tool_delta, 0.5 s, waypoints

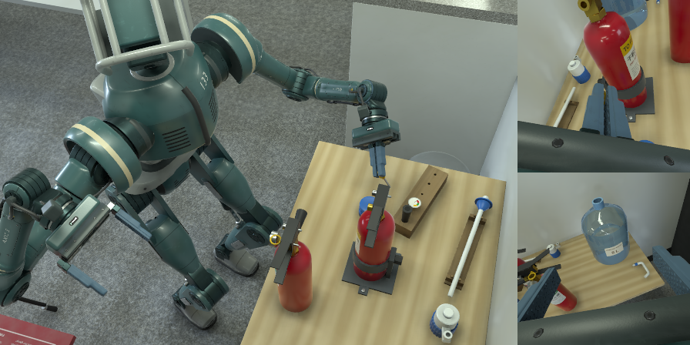R -312 834 451, 76 44 -47, -54 2 -84, 110. L 199 1099 810, 0 38 -93, -79 57 23, 3. Base. Camera 1321, -7 80 60, 100 9 0

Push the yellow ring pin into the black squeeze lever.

R500500500 L634543566533501560497 B500500500
